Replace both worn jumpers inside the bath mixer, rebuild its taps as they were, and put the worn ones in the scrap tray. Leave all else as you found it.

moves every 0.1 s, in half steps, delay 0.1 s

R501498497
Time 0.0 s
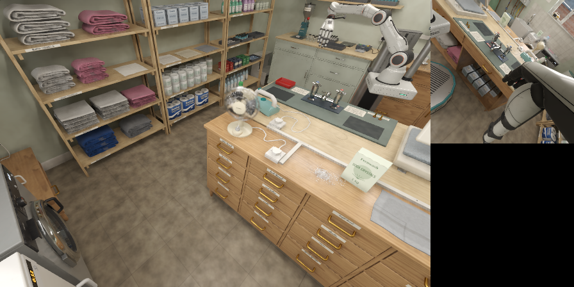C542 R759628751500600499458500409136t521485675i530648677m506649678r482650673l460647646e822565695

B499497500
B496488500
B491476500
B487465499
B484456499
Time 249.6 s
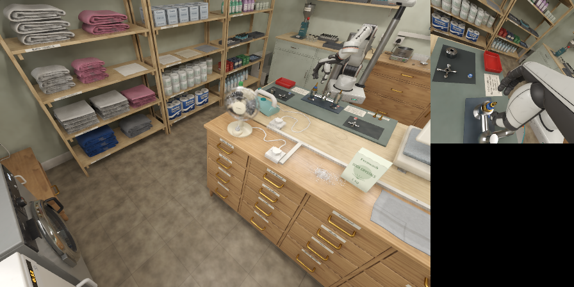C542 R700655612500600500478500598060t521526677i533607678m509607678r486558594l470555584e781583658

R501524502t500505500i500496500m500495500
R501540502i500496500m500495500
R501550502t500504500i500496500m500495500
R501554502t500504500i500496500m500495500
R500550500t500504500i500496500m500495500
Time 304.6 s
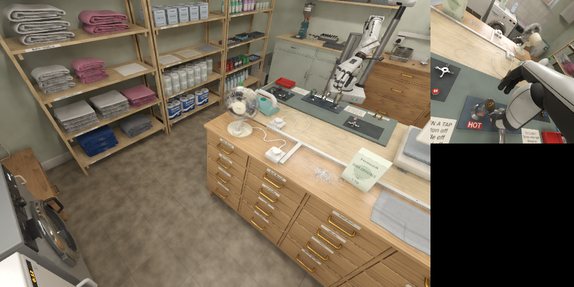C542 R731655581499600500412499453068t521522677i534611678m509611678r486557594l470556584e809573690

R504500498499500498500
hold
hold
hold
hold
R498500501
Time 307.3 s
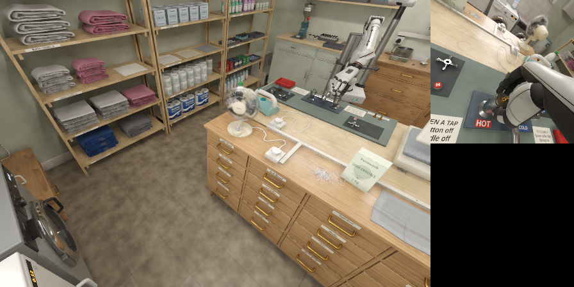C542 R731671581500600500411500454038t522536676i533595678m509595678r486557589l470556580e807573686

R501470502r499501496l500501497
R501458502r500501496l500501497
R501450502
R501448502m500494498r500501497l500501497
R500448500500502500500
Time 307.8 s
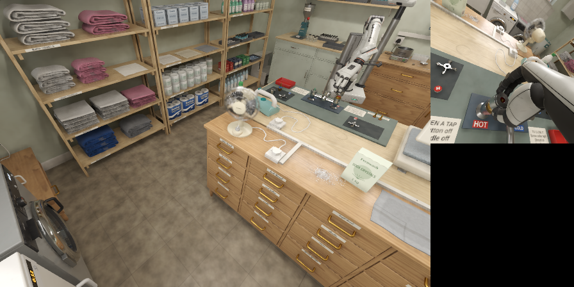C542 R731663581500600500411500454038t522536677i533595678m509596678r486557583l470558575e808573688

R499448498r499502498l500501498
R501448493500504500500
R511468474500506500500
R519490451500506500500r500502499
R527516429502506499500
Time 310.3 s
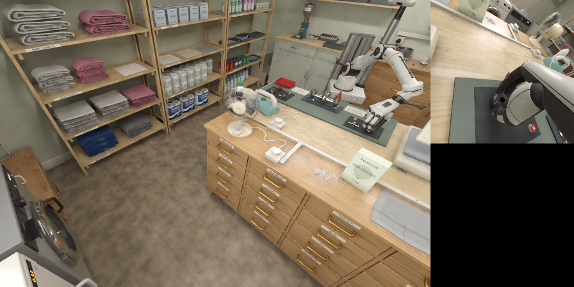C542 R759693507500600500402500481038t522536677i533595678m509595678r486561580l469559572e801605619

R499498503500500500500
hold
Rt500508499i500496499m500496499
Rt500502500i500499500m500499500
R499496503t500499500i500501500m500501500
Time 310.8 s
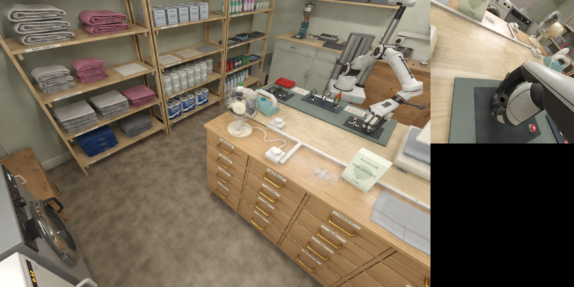C542 R759693507500600500402500481038t522536677i534595678m509595678r486561580l469559572e801606619

Rt500499500i500502500m500502500
R499496503t500498500i500502500m500502500
Rt500498500i500503500m500503500
R499492503t500494500i500507500m500506500r500499502l500499502
R499482503t500494500i500508500m500508500r500498506l501496504
R500466504500502500500m500506500r500498505l501498507
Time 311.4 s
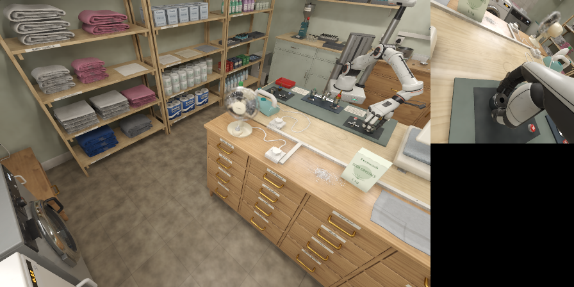C542 R758692507500600500402500481050t521530677i534602678m509601678r486560581l469558573e801605619

R497446508500510500500r500498509l501499504
R492432518500520500500l500500503
R484430545500528500500r500499507l500500504
R473436571500534500500r500500503l500501504
R465442590500538500500r500500502l500500504
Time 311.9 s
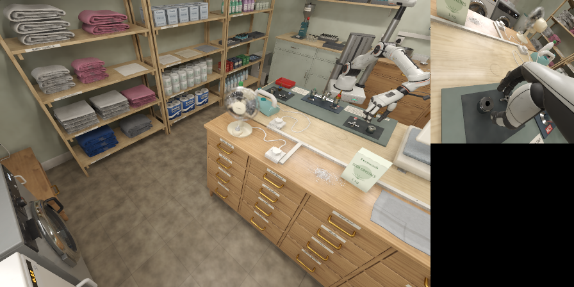C542 R756677513500600499400500498058t521527677i534606678m509606678r486557592l469556581e801603622

R464452597502540499500
R464458597504538498500
R463458599504540498500l501499501
R463458599504540500500
R463458599504538500500
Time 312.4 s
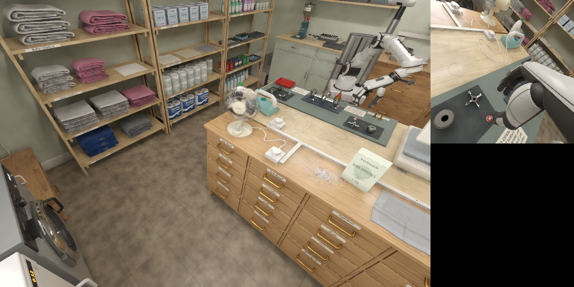C542 R747664539500600498406501534058t521527677i534606678m509606678r486557593l470555584e799592634

R463458599503538501500
R461462602503540501500
R460472605504540498500
R463484599504538498500
R467494589504540500500
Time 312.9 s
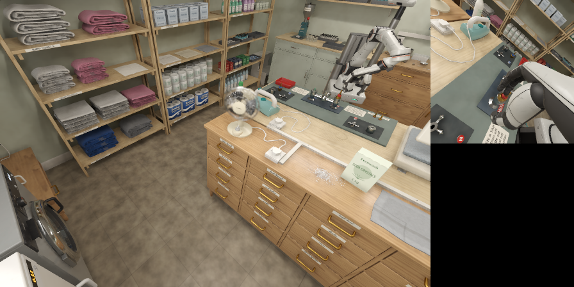C542 R737655565500600498424501565058t521527677i534606678m509606678r486557593l470555584e796584647

R474502573504538500500
R481506553504528498500
R488504535504516498500
R494502517503508501500
hold
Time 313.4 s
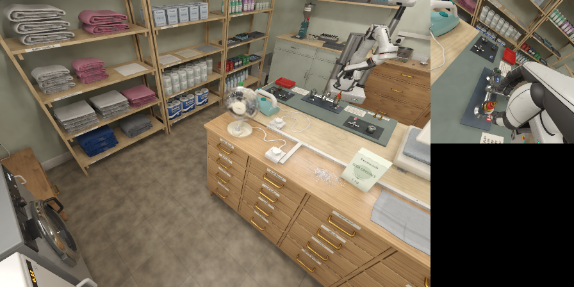C542 R732655580500600499443501582058t521527677i534606678m509606678r486557593l470555584e794582652

hold
hold
R501510502t500505500i500495500m500496500
R501522502502502499500t500506500i500494500m500495500
R501538502t500506500i500494500m500495500
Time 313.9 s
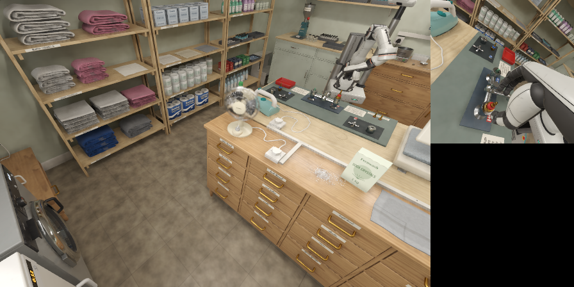C542 R731657580500600500444500583053t521529677i534604678m509604678r486557593l470555584e793582652

R501550502500504500500t500505500i500494500m500495500
R501556502t500505500i500494500m500495500
R499552503t500505500i500494500m500495500
R499538503497502499500t500505500i500494500m500495500
R502524504t500505500i500494500m500495500
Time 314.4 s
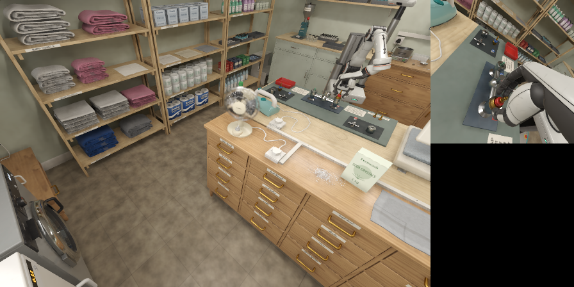C542 R731671580500600501446499584036t522537677i534594678m509596678r486557593l470555584e792584649

R502510504t500506500i500494500m500495500
Rt500506500i500494500m500495500
Rt500502500i500499500m500495500
Rt500508498i499495499m500497499
Rt502524492i498487495m499490495r499500497l500501497
Rt503532489i497483494m499487494r500500496l501501496
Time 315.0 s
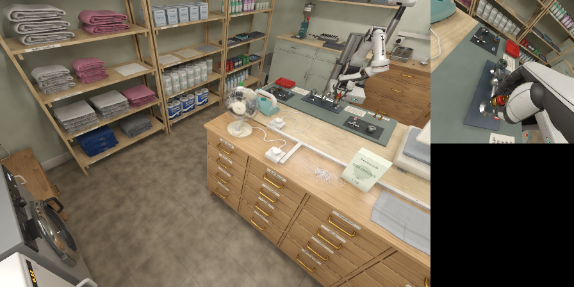C542 R731673580500600500446500584026t522543677i534589679m509590678r486557593l470555584e792584648

Rm499487494r500500496
Ri497483495m500487495r500500496l501501496
Rr500500496
Rr500501496l500501497
Rt503532489i497482494m499486494r500501496l500501497
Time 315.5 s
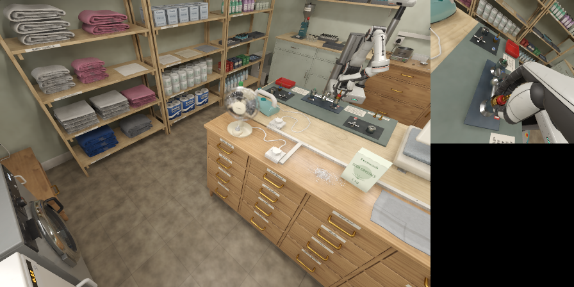C542 R731673580500600500446500584023t522544677i535588679m509589678r486557587l470557578e792584648

R499496503t503536486i496480493m499484493r500501496l500501497
Rt504540484i496478492m499482492r499501496l500501497
Rt504542483m499481492r499501497l500501497
Rr499501497
Ri495478492r500502498l500501498
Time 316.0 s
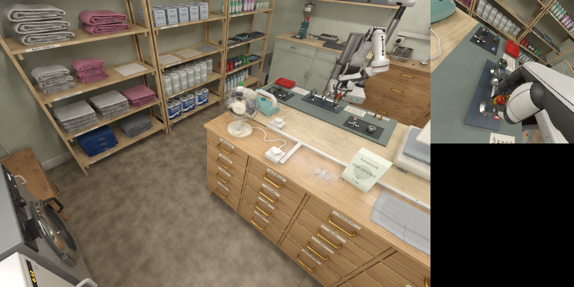C542 R731673580500600500446500584022t522544677i535587678m508589678r486559581l469559574e792584648

R501496502500496500500
R501496502500492500500t504539484i496479492m500483492r500502499
R502496504500486500500t503532488i497482493m500486494r499502499
R500496504500480500500t503534488i497481494
R499496503500468500500t502538485i496479492m500484493
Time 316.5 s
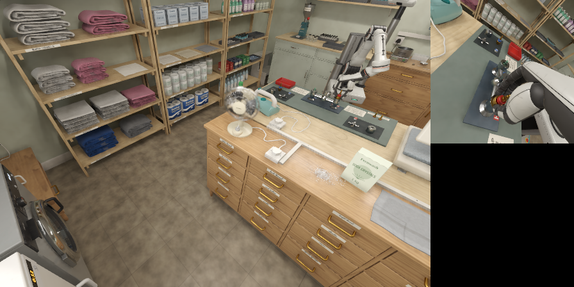C542 R732673580500600500440500580023t523544677i534588678m508588678r486561579l469560572e793583650

R499496503500456500500t501542483i496477491m500483492
R499496503498440501500i496476491
R499496503498424501500t498542483
R499494503499412503500t497542483
R501496502499406503500
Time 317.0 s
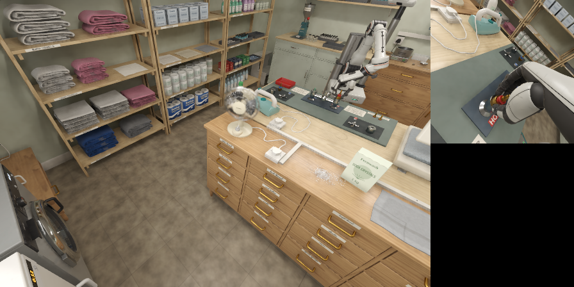C542 R732673581501600501407500537023t525544677i534588678m509587677r485561579l469560572e798577663

R502496504498406501500
R500496506498412501500
R500496506498422501500
R500496506498434501500
R499496507498444501500
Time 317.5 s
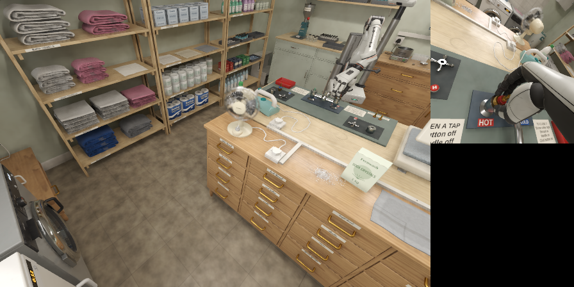C542 R732673581500600501409501458022t520545677i535587678m509589678r485561579l469560572e806573684

R498496505497452499500t505541483m499481491
R498496505497458499500
R498496505498462501500
R498496505500464500500
R497496503499464498500
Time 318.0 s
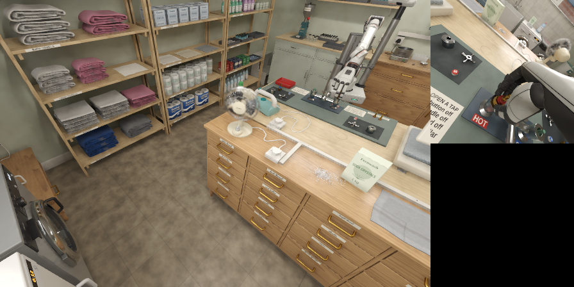C542 R732673581499600501436500423022t521545676i535588678m509590678r485561579l469560572e808573688

R497496503499464498500
R497496503499464498500
R497496503499460498500
R499496503499456498500
R498496501499450498500
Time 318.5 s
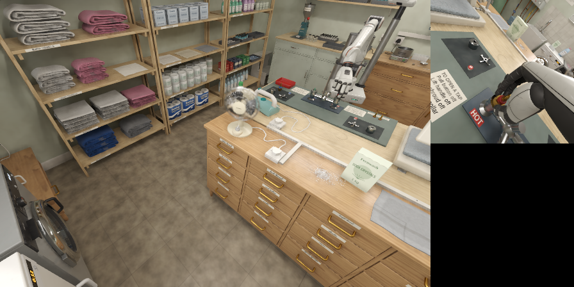C542 R732673581499600501467500405022t521545676i535588678m509589678r485561579l469560572e805573685

R498496501499444498500
R496496502499438498500
R496496502499430498500
R497496499501422497500
R497496499501412497500
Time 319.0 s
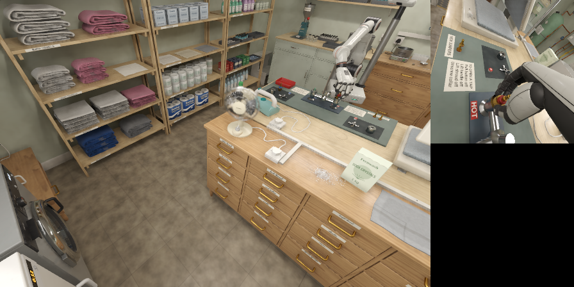C542 R731673581498600500525500403022t521545677i535587678m509589678r485561579l469560572e795575677

R497496497501406497500t506541483
R497496497503406497500
R497496497503406497500
R498496496503418497500
R498496496503436497500
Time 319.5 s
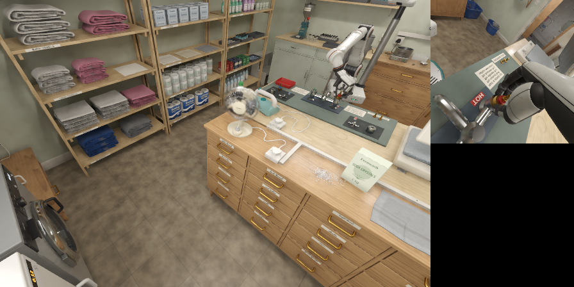C542 R731673581499600499590500457022t522545677i535588678m509589677r485561579l469560572e776584660

R498496496503460497500
hold
R499496498502498499500
hold
R501498502500500500500
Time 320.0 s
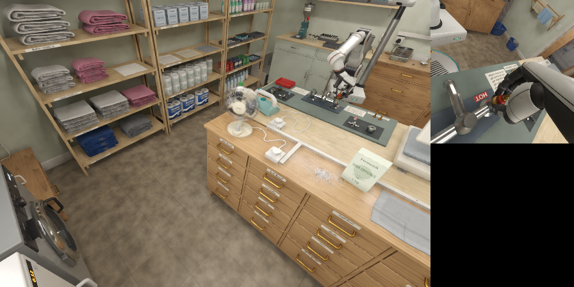C542 R731673581500600500598500481022t523545676i535588678m509589677r485561579l469560572e771589652

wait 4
R501498502500500500500
hold
hold
hold
R500496500500502500500t502525492i497485496m499488496
R502496499500504500500t500504499i499497499m500498499r501500500l499500500
R502496499500508500500t500499500i500501500m500501500
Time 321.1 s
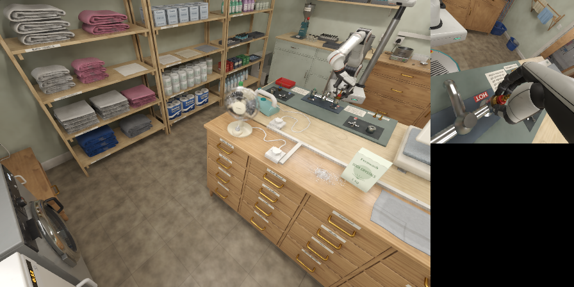C542 R731673581500600500598500480023t523545677i535589679m509590678r485561579l469560572e771589652

R502496499500514500500t500499500i500501500m500501500
R503496501500526500500t500499500i500502500m500501500
R503498503500542500500t500498500i500502500m500502500r499500500l501500500
R503498503500564500500t500495499i499506499m500506499r499498503l501500502
R503496503497580499500t500495499m500505500r499498505l502497505
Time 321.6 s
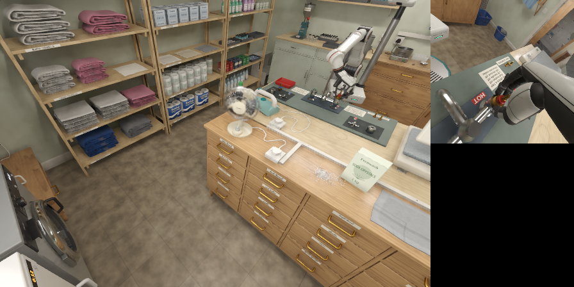C542 R731673581500600501589501455030t522541677i535592679m509593678r486561579l468560572e774586656

R504496505496588500500t499497499i499502499m500503500r500497510l502497509
R504496505496592502500t499500500m500499500l501498505
R503496503498590501500r500500505
R503496503496582502500r500500503l500500502
R503498503497576503500r500500503
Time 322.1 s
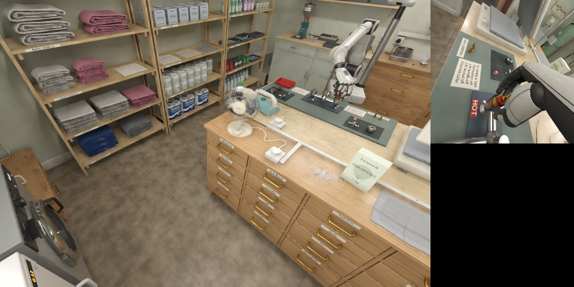C542 R731673581501600501527501404036t521538676i534595678m509595678r486558589l469557579e790576673

R505498502497568503500r500500503
R503496501499560503500r500499502l501500502
R503498501499554503500r500499502l501500502
R503498501499548503500
R503498501498542501500l501499502
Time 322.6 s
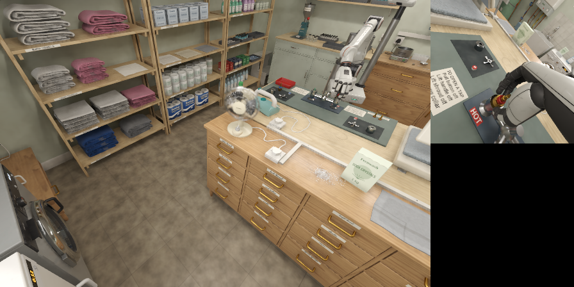C542 R731673581501600500469501405036t521538676i534595678m509595677r486557593l469556583e804573684

R503498501500538500500
R503500501501536502500
R502498499501534502500
R502498499501532502500
R502500499501534502500
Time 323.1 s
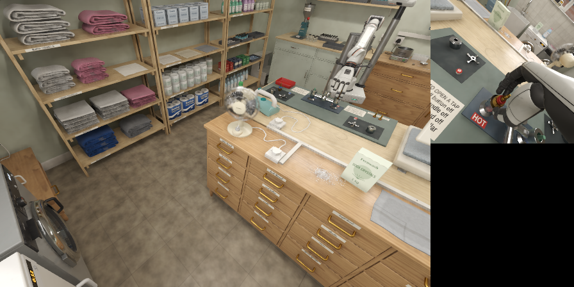C542 R732672581501600500437500422036t521538676i534595678m509595677r486557594l470555585e808573688

R503500501500536500500
R501500502502542499500
R500500500502548499500
R499500498501554502500
R500500500503562501500
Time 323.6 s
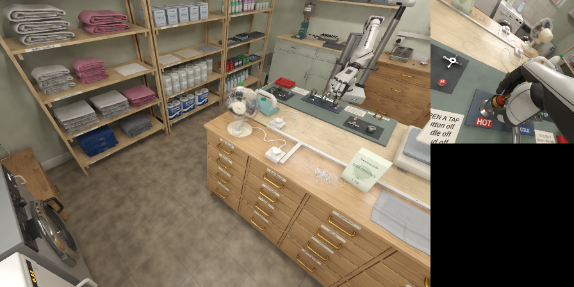C542 R732672581501600499412500453036t521538676i534595678m509595677r486557594l470555585e807573687

R500498500503576501500
R499500498502588499500
R499502498502596499500
R500502500504598498500
R500502500504600498500
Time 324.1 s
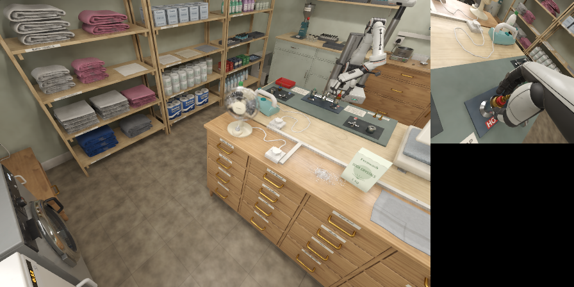C542 R731672580500600498404500529036t521538676i534595678m509595677r486557594l470555585e801575672

R500502500503602497500
R500504500503604497500
R500504500503602497500
R501504502503604497500
R503502501500602496500
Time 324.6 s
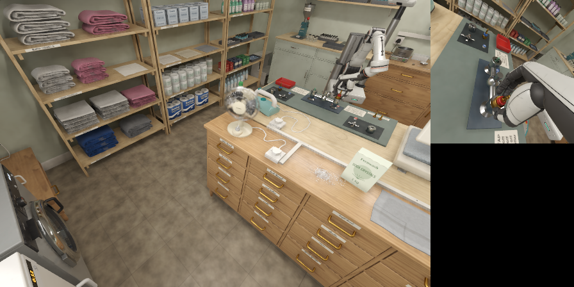C542 R731672580498600500471500596036t521538676i534595678m509595677r486557594l470555585e790586645

R501502502498602496500
R501502502498602496500
R501502502498598496500
R501502502498588496500
R501500502498576496500
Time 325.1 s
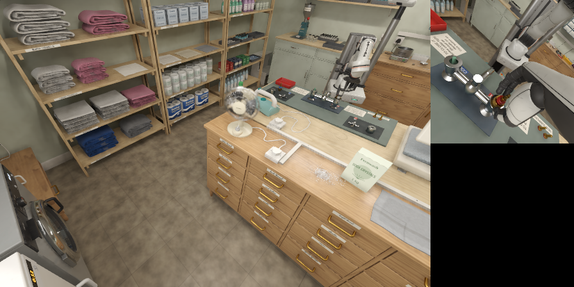C542 R731672580498600501561500579036t521538676i534595678m509595677r486557594l470555585e775598636

R503498501496558495500
R503498501497540497500
R503498501497518497500
hold
hold
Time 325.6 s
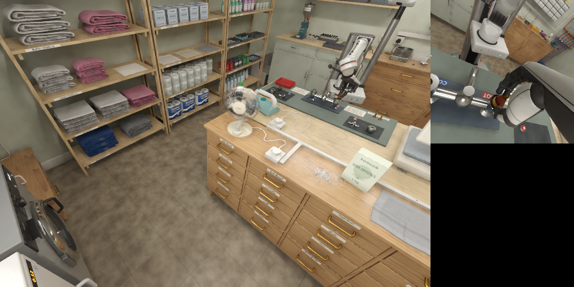C542 R731673580500600501587499550036t521538676i534595678m509595677r486557594l470555585e770598639

hold
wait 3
R502500499
hold
hold
hold
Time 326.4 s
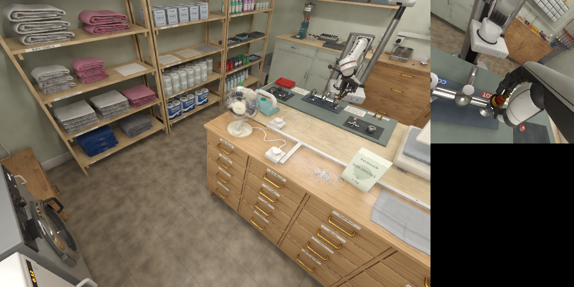C542 R731673580501600500587499550036t521538676i534595678m509595677r486557594l470555585e769598639

R500498504t500504500i499496500m500496500
hold
R500498504501498502500i500496500m500496500
Rt500503500i500499500m500496500
R501498502500498500500t500502500m500499500
Rt501510498i499495499m499496499r500501497l500501497
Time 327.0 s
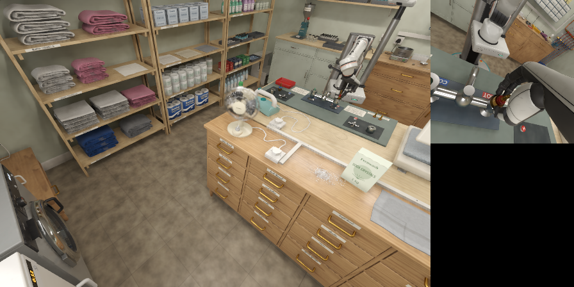C542 R731673580500600501586500551029t521541677i534592678m509591678r486557594l470555585e770598639

R501500502498494501500t502519495i499491498m499493497r500500496l501500496
R501498502498488501500t502521494i499490497m499491496r500500496l501501496
R501498502500476500500t502521494i498489497m500489496r500500496l501501496
R501498502502460499500i498489497r500500496l501501496
R501498502501436502500r500501496
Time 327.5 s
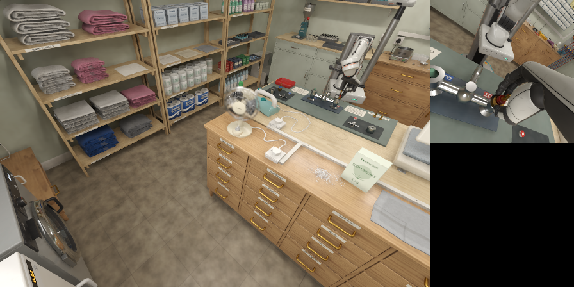C542 R731673580500600500577500563025t522544676i534590678m509589677r486557589l470557579e770598638

R501498502501418502500r500501496l500501497
R501498502501408502500r500501496l500501497
R501498502501400502500
R501498502502400504500t500521494r499501496l500501497
R501498502502400504500
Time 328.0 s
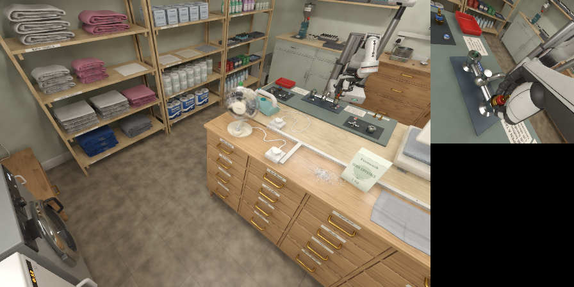C542 R731673580501600499505501600025t522544676i533590678m509589677r486558583l470558575e781594637

R499498503501400502500
R499498503501398502500m500491497r500502498l500501499
R499498503499400503500
R499498503499400503500
R499498503499400503500
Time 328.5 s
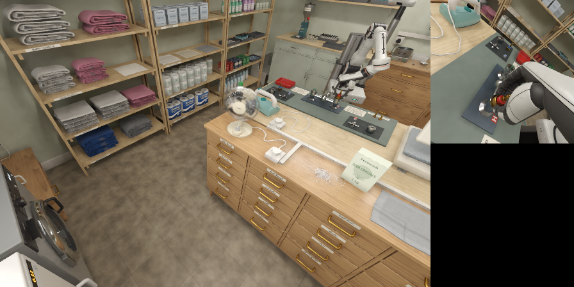C542 R732673581501600500420501560025t522543676i533590678m509589677r486560580l469560572e795580655

R501498502498404501500
R499498503498404501500
R499498503496406502500
R502498504496414502500
R502498504496428500500
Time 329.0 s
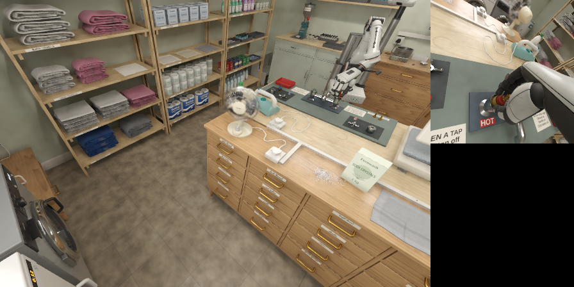C542 R732673581501600502404501472024t522544676i533590678m509589678r486560579l469560572e804574680

R501500502497442499500
R499500503497452499500
R499498503497460499500
R501500502497464499500t499520494m500490496r499501500
R500500500497466499500
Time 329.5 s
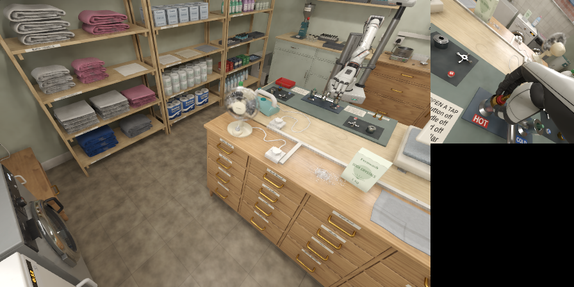C542 R732672581499600501430501429024t522544676i534590678m509590678r486560579l469560572e808573688

R500500500499468498500
R501500502499468498500
R501500502499466498500
R501500502499464498500
R501500502499460498500
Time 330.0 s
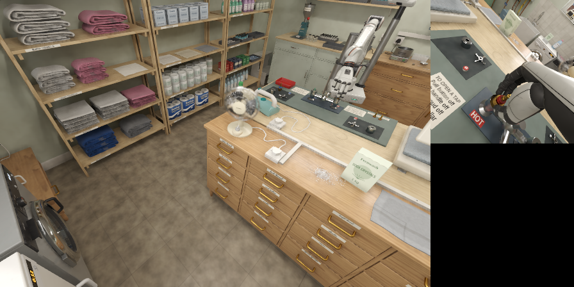C542 R732672581499600501457500410024t521544676i534590678m509590678r485561580l469560572e807573687

R501500502499456498500
R500500500499450498500
R500500500499442498500
R500500500501436497500
R500500500502430499500
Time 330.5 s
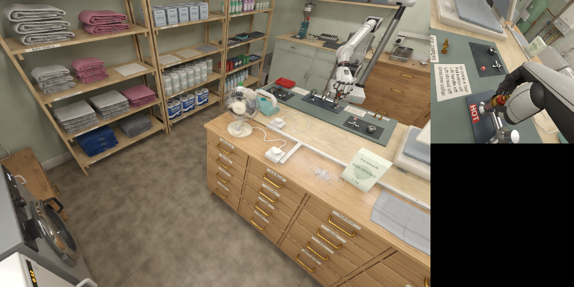C542 R731672581499600500503500400025t521544676i533590678m509590678r485561580l469560572e800574680

R500500500502422499500
R500500500501416497500
R500500500501412497500
R500500500502410499500
R500500500504412498500
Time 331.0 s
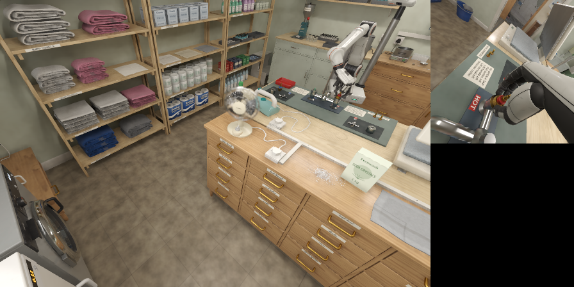C542 R731672581499600499573500431025t521544676i533590678m509590678r485561580l469560572e783579667

R500500500504424498500
R500500500504438498500
R502500499504462498500
hold
hold
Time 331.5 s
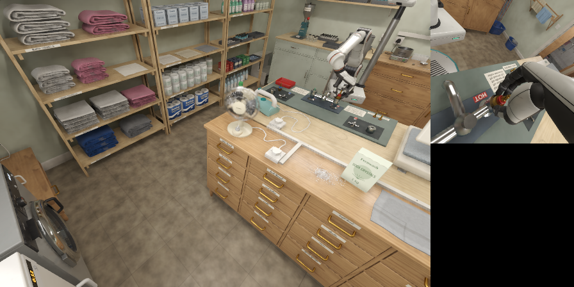C542 R731672581500600499598499480025t521544677i534590678m509589678r485561580l469560572e772588653

R503500501503502501500t500519494i499490497m499491496
R503500501503504501500t500509498i499496499m500496499
R503498503503508501500t500499500i500501500m500501500
R502498504503512501500
R502500504501524502500t500499500i500502500m500502500
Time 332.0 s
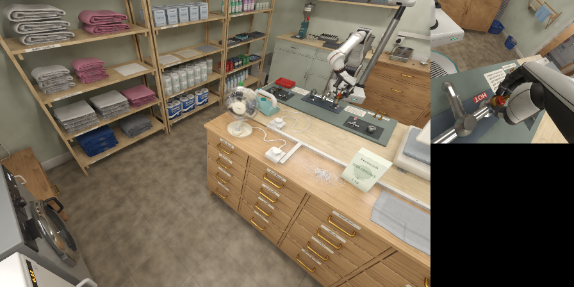C542 R731672581500600500597500476028t521541677i534590678m509590678r485561580l469560572e771589653

R502500504500540500500t501499500i500503500m500502500
R502498504500562500500t501498500i500504500m500504500
R500498504498582501500i500502500m500503500
R502496506497590503500
R502496506497592503500r501499502l500499502
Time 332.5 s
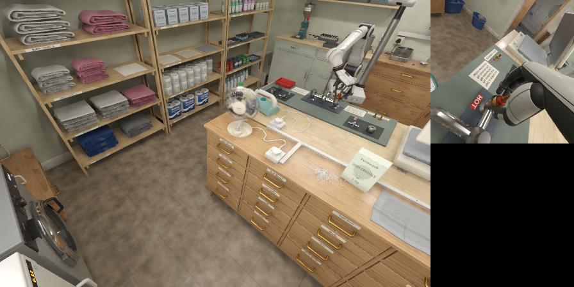C542 R731673581501600502571500429034t521539677i534594678m509594678r485561580l469560572e778582662

R502496504497588503500r501498506l499500504
R500498504497582503500r501498505l500498505
R502498504497576503500r500498509l501497508
R501496502497570503500l502498505
R501496502499562503500r499499506l501500504
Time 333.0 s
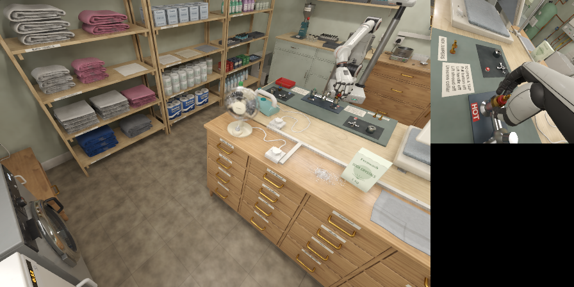C542 R732673581502600501501501400034t522539677i534594678m509594678r486558588l469557580e796574678

R501496502499554503500l501500502
R501496502500546504500r500500503l500500502
R501496502500542504500
R500498500499538503500l500499501
R500498500499536503500l501499501
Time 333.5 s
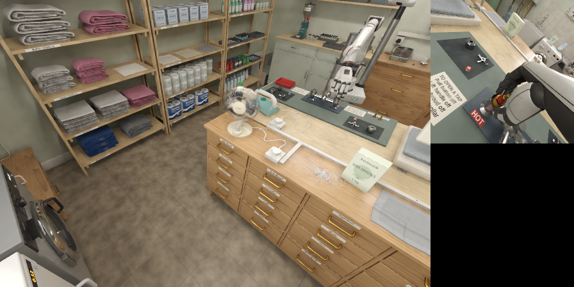C542 R732672581502600500455501411034t522539677i534594678m509595678r486557594l469557583e806573686

R500498500501536502500
R502496499501534502500
R500498500501534502500i500501500l500500501
R500498500501536502500
R500498500501542502500
